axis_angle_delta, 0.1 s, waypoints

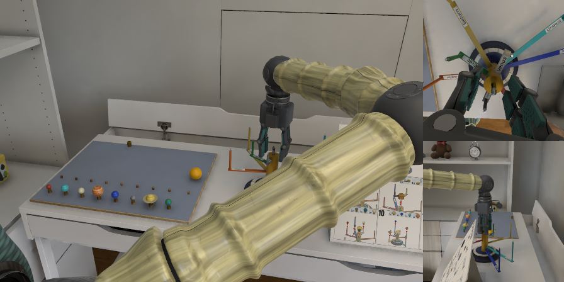R 757 -495 151, 0 0 -100, -35 -94 0, 47. Camera -195 -419 669, 88 10 -46, 11 -99 0

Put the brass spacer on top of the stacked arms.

position: 0.8 1.7 4.8; rotation: -0.98 0.16 0.09 0.4; gripper: 2.9
